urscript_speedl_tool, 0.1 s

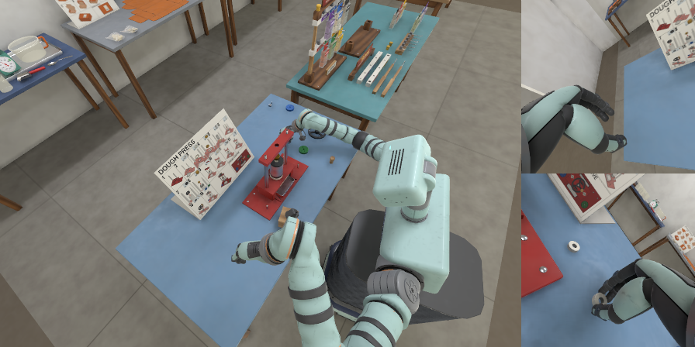R 84 986 853, 0 100 0, -94 0 34, 14, tips 12 23 105, 18 50 106, 3 48 105. L -51 636 165, 0 100 0, 100 0 -1, 33, tips 12 -17 104, 17 -62 105, 4 -62 105. Base. Camera 1019, -4 83 55, 100 5 0

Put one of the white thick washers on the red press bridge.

speedl(in_tool([0.066, -0.020, -0.214, 0.00, 0.00, 0.00]), a=5) # right
rq_move(254) # right
set_thumb([0.000, -0.010, 0.010]) # right
set_index([0.000, 0.010, 0.010]) # right
set_middle([0.000, 0.000, 0.000]) # right
speedl(in_tool([-0.002, 0.003, -0.002, 0.00, 0.00, 0.00]), a=5) # left
rq_move(150) # left
set_thumb([0.000, 0.000, 0.000]) # left
set_index([0.000, 0.000, 0.000]) # left
set_middle([0.000, 0.000, 0.000]) # left
set_base([0.000, 0.000, 0.00])
